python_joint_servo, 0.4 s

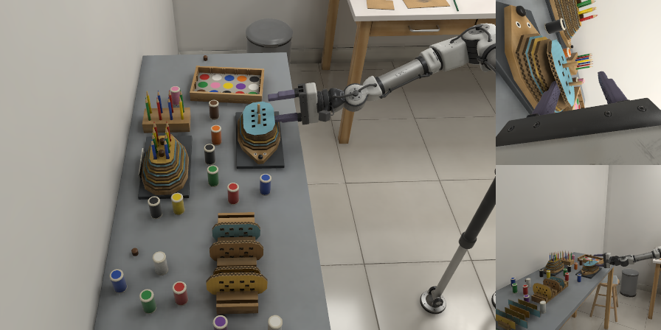R joints 99 80 -114 109 -48 -19 -147, 771 -298 105, 99 -2 -15, 15 0 99, 68. Torso joints 661. Base. Camera 889 808 1032, -3 -69 -72, -100 4 0
arm.servo_j([1.729, 1.394, -1.988, 1.908, -0.834, -0.327, -2.562])
arm.gripper.move(0.068)
torso.move(0.661)
base.move(0.000, 0.000, 0.000)

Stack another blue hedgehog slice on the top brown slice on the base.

arm.servo_j([1.772, 1.483, -2.016, 2.014, -0.763, -0.387, -2.566])
